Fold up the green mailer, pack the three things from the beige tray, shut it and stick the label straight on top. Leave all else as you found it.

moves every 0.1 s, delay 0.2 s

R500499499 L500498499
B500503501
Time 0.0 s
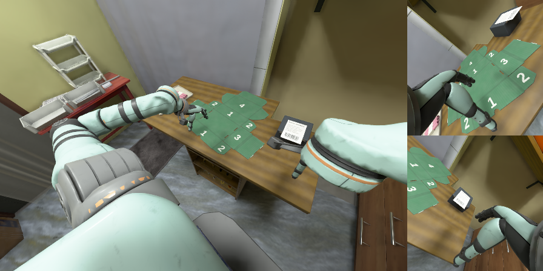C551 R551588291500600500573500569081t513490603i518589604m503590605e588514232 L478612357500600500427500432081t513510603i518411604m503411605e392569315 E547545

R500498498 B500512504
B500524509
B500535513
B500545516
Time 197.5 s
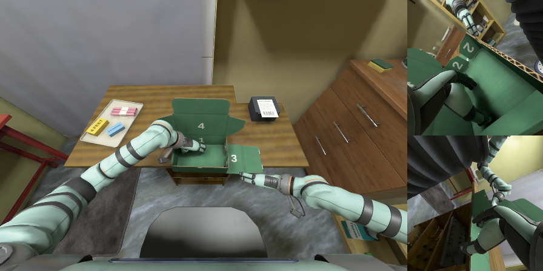C557 R542638285476589538407468517049t513510605i518571606m503573605e627578226 L486640315501599514400501495065t511499604i517422605m504422605e405610269 E500548

R496531504509505506500
R495526513505503503500
R495514519
R495500521
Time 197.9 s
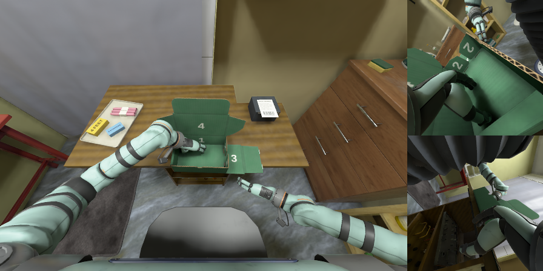C558 R540652285472577557414454519054t513506605i518572606m503573605e624587222 L486640315501599514400501495065t511499604i517422605m504422605e405610269 E500548

R494483514499500500500
R492470506498499502500
R489468505494495506500
R488470505491491509500
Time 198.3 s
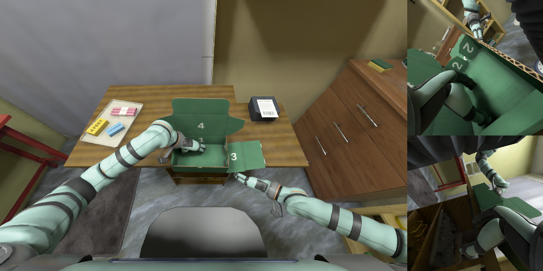C558 R538650291471576558414453519053t513506605i518572606m505572605e622591226 L486640316501599514400501495065t511500604i516422605m504422605e405610269 E500548

R493476508490490509500m498502500
R498482509490490508500
R500485509490489508500m499502501 L498508500
R499485508491489507500m499502500
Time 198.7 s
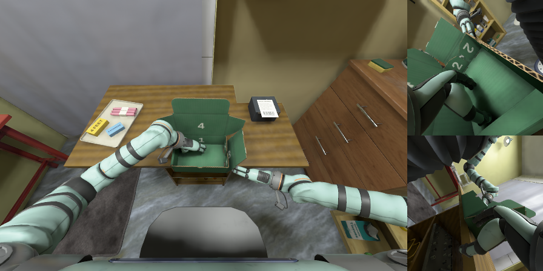C558 R534639293455578544418445514054t513506605i518572606m503572605e626578242 L486640315501599514400501495065t511499604i517422605m504422605e405610269 E500548

R499485508491490507500
R498486508491490507500m500503500
R498486508491489507500m500503500
R497486509491489507500
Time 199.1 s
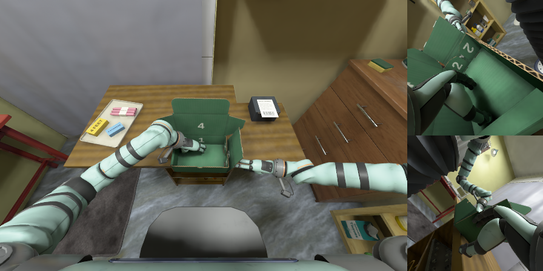C558 R534633296441576526423437509054t513506605i518572606m502572605e624565259 L486640315501599514400501495065t511499604i517422605m504422605e405610269 E500548

R491487513493490506500
R485489515495491504500m501502500
R480487511497495499500
R476485505499498494500i500501500
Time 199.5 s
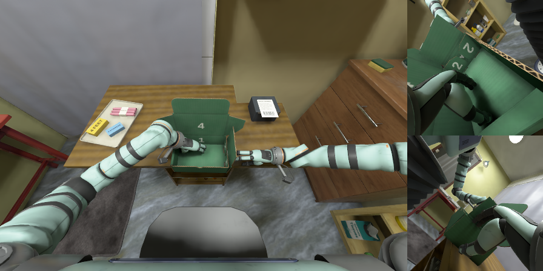C558 R531628300430572507429430505054t513506605i518572606m503574605e620561269 L486640315501599514400501495065t511499604i517422605m504422605e405610269 E500548

R471490502500500489500e489487517
R469497501499500484500i499514500m500509501
R475505501499500481500i500512499m500502500
R485508501500501483500i500507499m500499500
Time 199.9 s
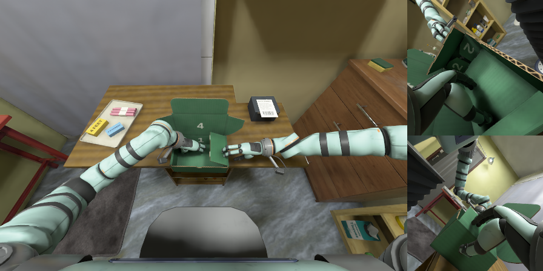C558 R521624303439579503421439504053t513506605i518569606m504574605e615557277 L486640315501599514400502495065t511500604i517423605m504422605e404610269 E500548

R494505500500501490500i500502500m500498500
R499501499500500496500i500497501m500498501
R500500500m500498501
Ri500497500m500497500
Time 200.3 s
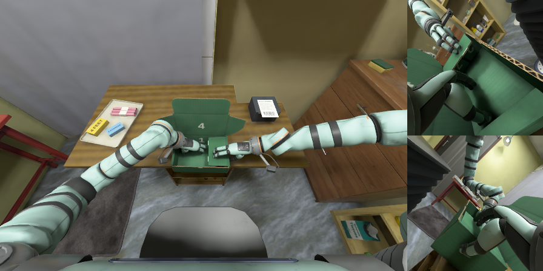C558 R517626303456590502411456505058t513506605i518577605m503575605e610552284 L486640315500599514400501495064t511499604i517422605m504422605e405610269 E500548

Ri500498500
Rm500497500
hold
R498501501500500497500m500498500
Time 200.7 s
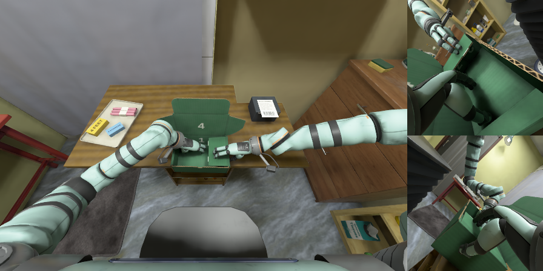C558 R517627303456590502410456504055t513506605i518573605m503574605e609551285 L486640315501599514400501495064t511499604i517422605m504422605e405610269 E500548

R494504503499499491500
R493506504499499488500t500503500i500496500m500499500
R496505503500499491500t500499500m500501500
R499503501500499494500i500495500
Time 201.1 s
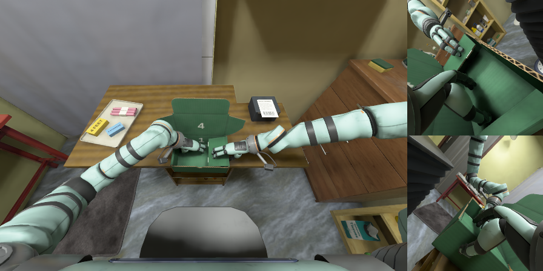C558 R515628303464593501407464504055t513505605i518573605m504572605e606549288 L486640315501599514400501495065t511499604i517422605m504422605e405610269 E500548

R500503500500500494500t499508500i500497500m500497500
R500504500500500492500t499508500i500497500
R500505500500500489500i500497500
R500505500500500488500t500506500i500495500m500497500
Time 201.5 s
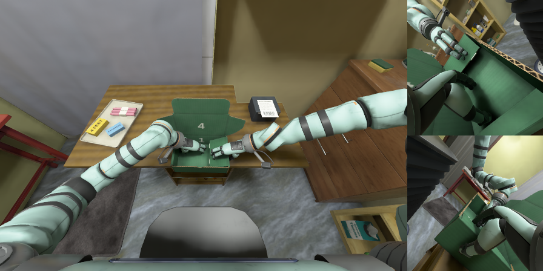C558 R515630304474597501404474503051t513507605i518570605m504572605e601545292 L486640315501599514400501495064t511499604i517422605m504422605e405610269 E500548

R500506500499500488500t500505500i500494500m500496500
R500506500499500487500t501505499m500496499
R500505500500500486500t501506499i500496499m500496499
R500504500500500487500t500506499i500496499m500496499
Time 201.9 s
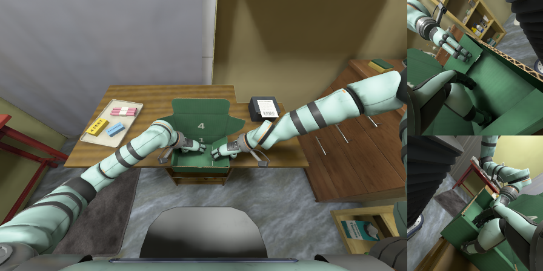C558 R516633304491600500400491504042t513512605i518565605m504568605e592537297 L486640315501599514400501495064t511499604i517422605m504422605e405610269 E500548

R501503500500500489500t500505500i500496500m500496500
R502502500500500492500t500506500i500496500
R502502500500500495500t501507499i500495500m500497500
R503501500t501508499i500494499m500496500
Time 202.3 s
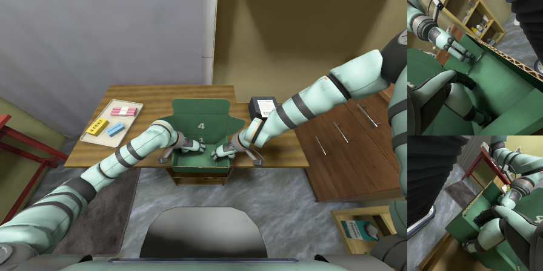C558 R517634304509600500400509503033t513517604i518561605m504563604e579529301 L487640315501599514400501495064t511499604i517422605m504422605e405610269 E500548

R504500500500500501500t500508499i500493499m500495500
R504500500500500503500t500508499i500492499
R503500500500500505500t500509498i499491498m500495499
R504500500500500506500t501509498i499489498m500494499
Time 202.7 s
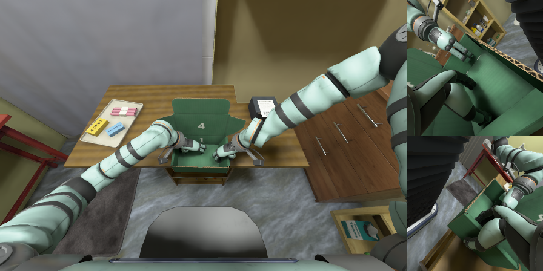C558 R519635304511599500401511504023t513522604i518558605m504559605e577528301 L487640315500599514400501495064t511499604i517422605m504422605e405610269 E500548

R506500500500500508500t501510497i499488497m500493498
R506500500500500510500t501510497i500486496
R505500500500500511500t501510497m500492497
R505500500500500509500t501510497i500485495m500491497
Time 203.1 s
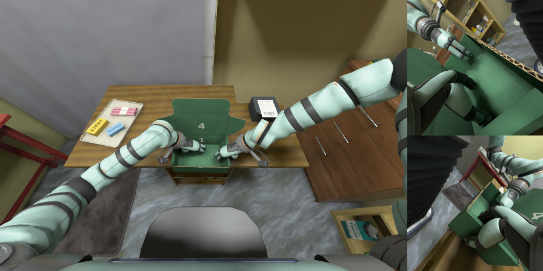C558 R520635303500600500400500503020t513526603i517558605m503558605e586532299 L487640315500599514400501495064t511498604i517421605m504422605e405610269 E500548

R504499500500500505500t501510497i499484495
Rt501510497i499483494m500490496
Rt501511497i499482494
Rt501512497i499481494m501489496
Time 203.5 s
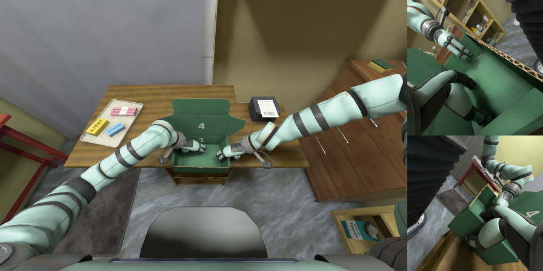C558 R520635303490599500401490503018t513527602i518558605m503559605e594538296 L487640315500599514400501495064t511498604i517421605m504422605e405610269 E500548

R501499500500500499500t501507498i500488497m501493498
R499498501500500497500t500501500i500498500m500499500
R497498502500500494500t500499500i500501500m499501500
R495498502500500491500t500499500i500502500m499502500
R494499501500500489500t500499500i500502500m500502500
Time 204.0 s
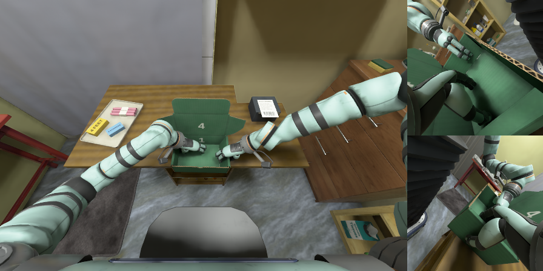C558 R520635303491600500400491503019t513527603i518558606m504559606e593537297 L487640315500599514400501495064t511498604i517421605m504422605e405610269 E500548

R494500500500500489500m500502500
R494500501500500490500t499501499
R495500501500500493500t499503499
R496499500t499505498i500501499
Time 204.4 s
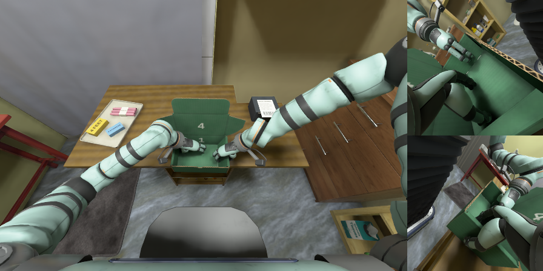C558 R518635304507600500400507503027t514522604i518561606m503561606e580530301 L486640315501599514400501495065t511499604i517422605m504422605e405610269 E500548

R497499500500500499500t499507498
Rt498500501i500499500m501495500
R499499500t499509499i500493499m501496499
R500499500t501522494i500485497m501492497
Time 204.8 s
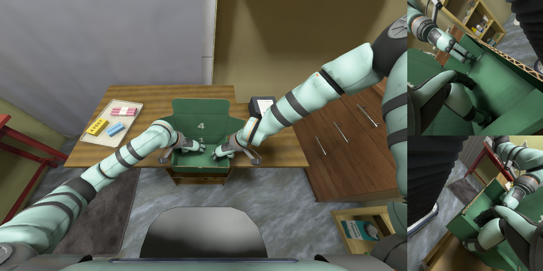C558 R517635304514599499401514504031t514518604i518562605m503562606e573527302 L486640315501599514400501495065t511499604i517422605m504422605e405610269 E500548

R501500500t503534486i499480493m500490496
R501500500500500501500t503533486m500491497
R501499500500500502500t503533486i499483494m500491497
R502499500500500503500
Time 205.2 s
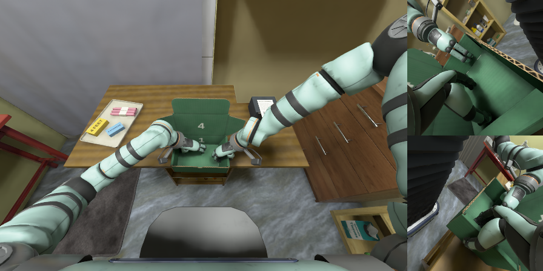C558 R518635304514599500401514504021t514521604i518555604m504556604e573527302 L486640315501599514400501495065t511499604i517422605m504422605e405610269 E500548

R502499500500500504500
R503499500500500505500
R503499500500500506500t503529487i500482493m500490496
R504500500500500506500
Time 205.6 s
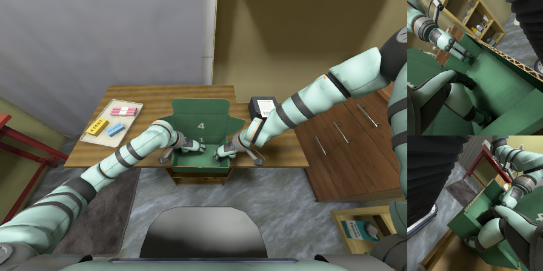C558 R519635304509600500400509504018t514524604i517555604m503556604e578529301 L486640315501599514400501495065t511499604i517422605m504422605e405610269 E500548

R504499501500500505500
R503499501500501505500t503525488i500481492
R502499500500500504500t502526488i500478492m501487496
R500498500500500502500t502524489i500484494
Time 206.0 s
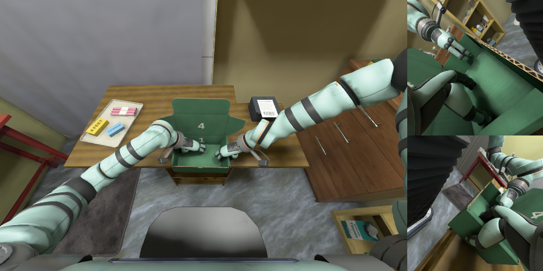C558 R520635304501600500400501503014t514529603i517555604m503555604e586533299 L486640315500599514400501495064t511499604i517422605m504422605e405610269 E500548

Ri501484494
Rt503524488i502483493m501491497
Rt503525487
hold
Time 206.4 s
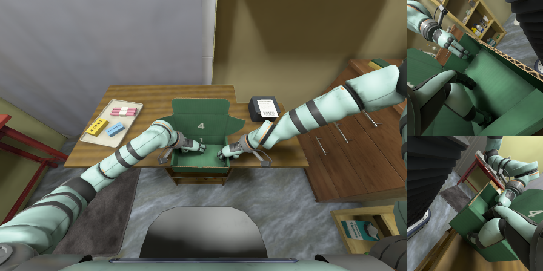C558 R521635304497600500400497504004t514533602i515548603m503549603e589535298 L486640315501599514400501495065t511499604i517422605m504422605e405610269 E500548

R499499501500500499500
R498499501500500496500
R497500501500500492500 L498507500
R497500500500500490500 L498504500e503503498
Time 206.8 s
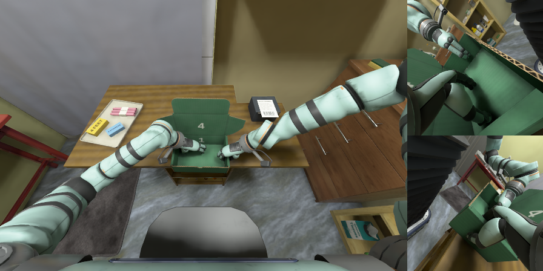C558 R521635304497600500400497503003t513532602i514548604m504548604e589534298 L486640315501599514400501495065t511499604i517422605m504422605e405610269 E500548

R498500503500500492500 L498501502
R498500508500500496500 L498501507
R498500515t502527486 L498501513500499501500
R498500522500499499500 L498501520
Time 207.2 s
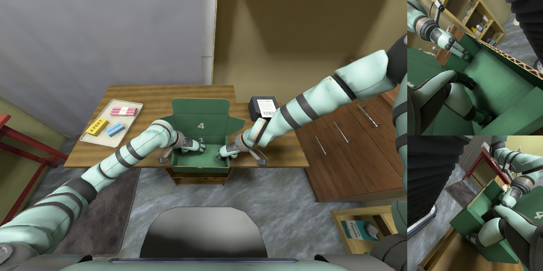C558 R520635304508600500400508503004t514531603i514547603m504548603e580528301 L486640315500599514400501495064t512499604i517421605m504422605e405610269 E500548

R497500527 L497501525500499501500
R496500529 L496501526500498501500t500501500i499500500
R496500529501499500500 L496501526
R497500528 L497501526501499501500
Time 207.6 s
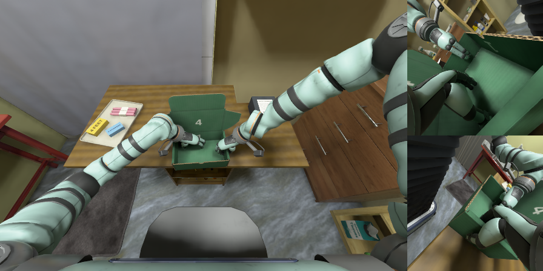C558 R520635312510599499401510502004t513530603i514546603m504548603e571525302 L485640323500599514400501494065t512499604i519421605m504422605e407608273 E500548

R497500529 L497501526501498501500m500499500
R497500529500499499500 L497501527i498500501
R498500526 L497501525500499501500
R498500521501500500500 L498501519
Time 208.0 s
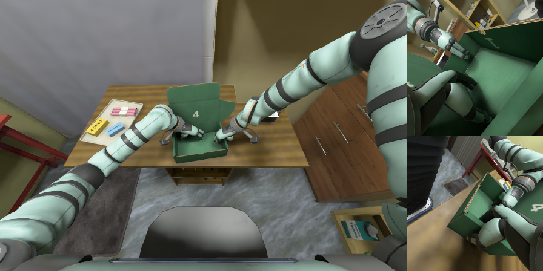C558 R519635324510600499400510501004t512530603i514546603m505548603e564525304 L484640334500599514400501492065t512500604i518422605m504422605e410605278 E500548

R499500515501500500500e497507502 L499503513500499501500
R499500508 L500506507i499501500e509502502
Rt504529485m499492496 L500508504
hold
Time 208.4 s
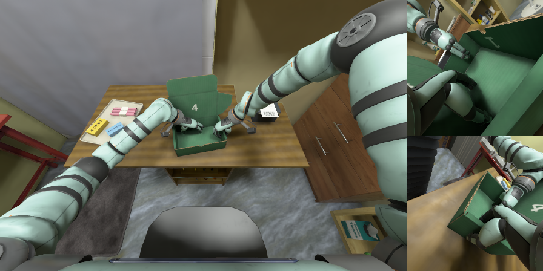C558 R519635333510599500401510499004t512530603i514546603m505548604e559527305 L484640343500599514400502491066t512500604i517421606m504421605e413603282 E500548

Lt500499501i500500499
hold
L499508502
L499505501
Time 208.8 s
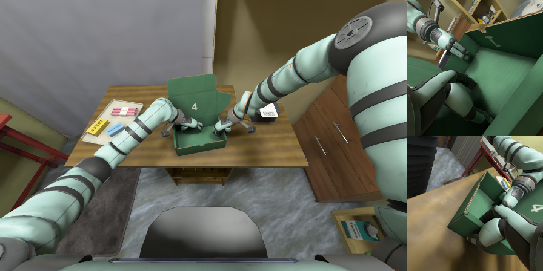C557 R518635334510599500401510499004t511530603i514546603m503549604e559528306 L484640344501599515400502491067t513501604i517422606m504421605e414604283 E500548

L500499501t500497500
L501493501501500501500
L502490500506501501500
Rt506529484i502487493 L502489499511502501500t500501500
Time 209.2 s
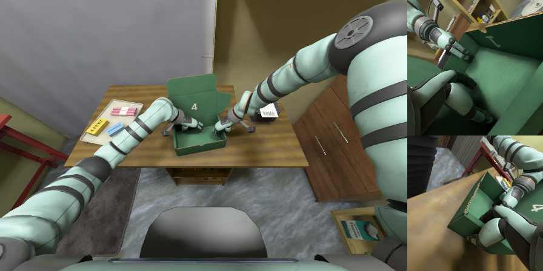C558 R518635333510599500401510499004t511530603i514546603m503549603e559528305 L484640344499599514400501491066t513501605i517422605m504421605e414603283 E500548

L502490499513502501500
L502492502511503501500
L502496509505506501500
L503498513501508500500
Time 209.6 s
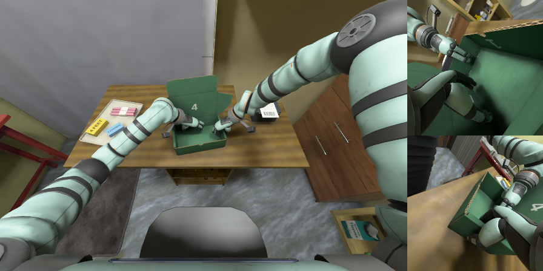C558 R518635333510599500401510499004t511531603i514546603m503549604e559527304 L485636343498596528400500493066t513500605i517421605m504421605e413604280 E500548

L504499512500509500500
L504499510500509500500
L504499508500508500500
Rt505527486i503484493 L502499503498504500500t497499500
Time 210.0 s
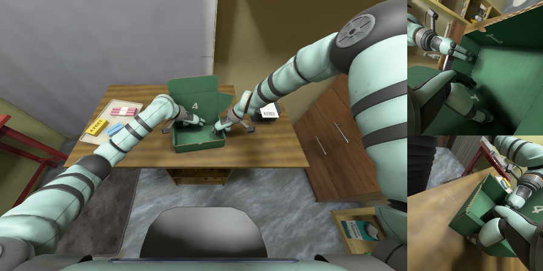C558 R518635333510599500401510499004t511531603i514547603m503549604e559527304 L487635348501595533400500504066t515500605i517421605m504421605e415602283 E500548

L498501493493496500500
L494503484490488500500t497499500
L492503481488485500500t499500500
L493504484489488500500t501500500
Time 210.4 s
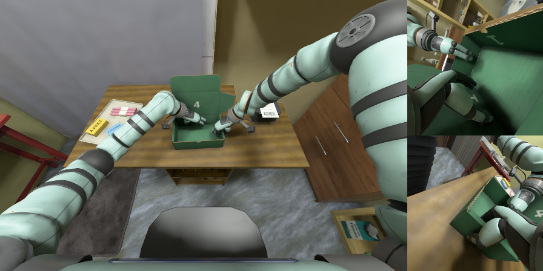C558 R518635333510599500401510499004t512532602i514548603m503549603e559527304 L487635350503595530400500510066t513500605i517422605m504421605e417600286 E500548

L496509491494494500500
L500511497
L501509499
L500508499
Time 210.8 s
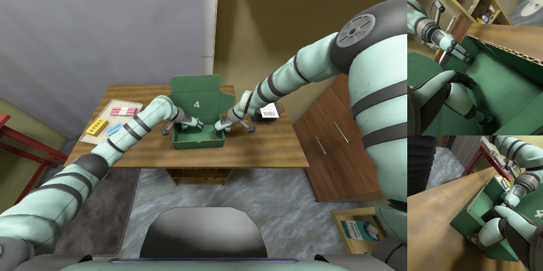C558 R518635333510599500401510499004t512532603i514548603m503549603e559527304 L484639343499599514400500491066t513500605i517422605m504421605e413602283 E500548

Li501499501
Li502498501
hold
hold
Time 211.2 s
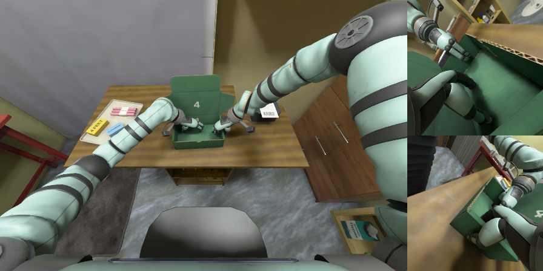C558 R518635334510599500401510499004t512532603i514548603m503549603e559528305 L484640343500599514400501491066t512501604i517423605m504421605e414602283 E500548

Rt503517493i503489496m501495498 Li502497500
Rt500503499i501498500m500499500
R500501499t500499500i499501500m500501500
R500501499t500499500i499501500m500502500 Lt501498500i502496500
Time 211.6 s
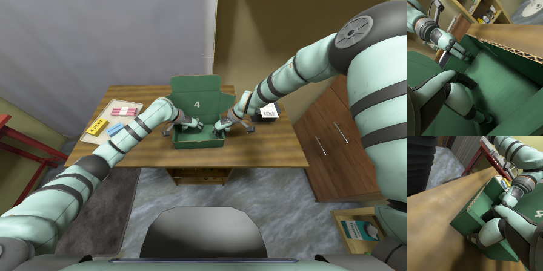C558 R518635334510599500401510499005t512531603i515548604m503549604e559528305 L484640343500599514400502491066t512501605i517423606m504421605e414602283 E500548

Rt500499500i499502500m500502500
Rt500499500i499503500m500503500
Rt501493500i500507500m500506500
Rt501492501i502507501m500505501 Li503496499
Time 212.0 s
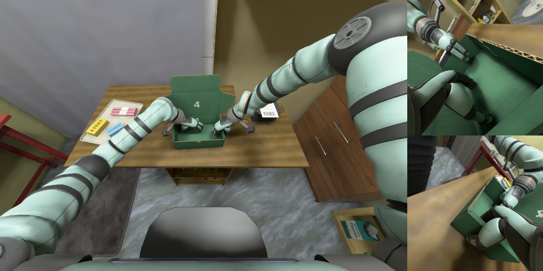C558 R518635333511599500401511499010t511529603i514550604m503551604e559528305 L484640343500599514400502491066t512500604i517422606m504421605e414602283 E500548

Ri502504501
Rt501497501i503501501m501502501 Li503495499
Re503501500
R500499500i502501500
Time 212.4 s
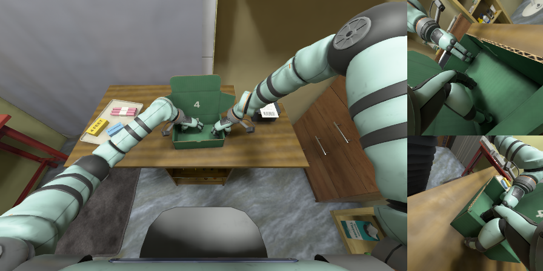C558 R518636333511599500401511499023t512521604i515557605m503557605e559528305 L484640343500599514400501491066t513500604i518422605m504421605e414602283 E500548

R500499500500499502500e510506501
R501498500500497508500e524513501
R503492500499496512500e533512498
R503478500499497512500e535503494 Li503495500
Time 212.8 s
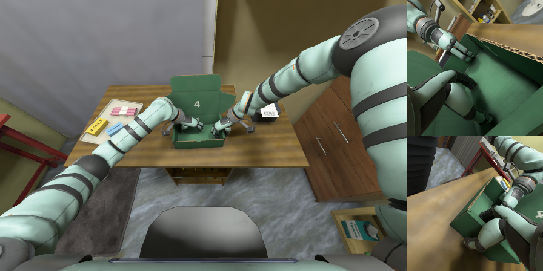C558 R518635333508600500400508498024t513521604i518558605m504558605e562529305 L484640343500599514400501490066t513500604i518422605m504421605e414602283 E500548

R503467502500499511500
R504464507499500511500
R506470512499500510500e522500493
R510488514
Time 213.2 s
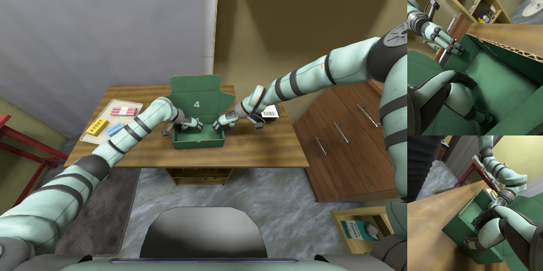C558 R518625334490600500401490495024t513521604i518558605m504558605e576530302 L484640343500599514400502491066t513500604i518422606m504421605e414602283 E500548

R512503512499500502500
R507509507 Lt501498501
R502510502 Li501498500
R499509500 Li500499500
